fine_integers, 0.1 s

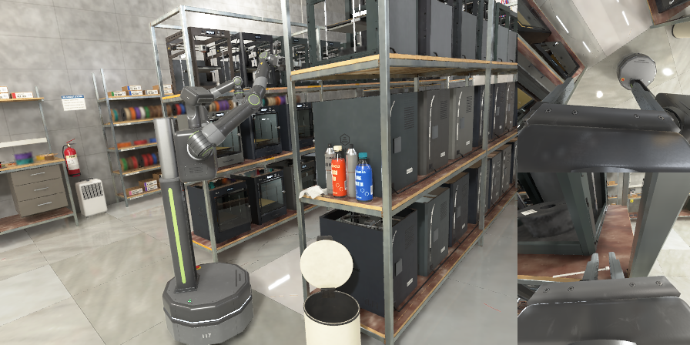R 625 -71 1441, 70 -66 -27, -68 -73 0, 19. L 320 487 1218, 0 0 -100, 0 -100 0, 110. Camera 273 -1780 1250, 6 98 -20, 99 -8 -10
62497,-7098,144079,20519,-8117,15488,1892,31986,48696,121769,31411,17,7,11000

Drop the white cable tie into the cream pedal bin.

62562,-7626,143091,21418,-8565,14438,1892,31987,48660,121778,31421,15,29,11000
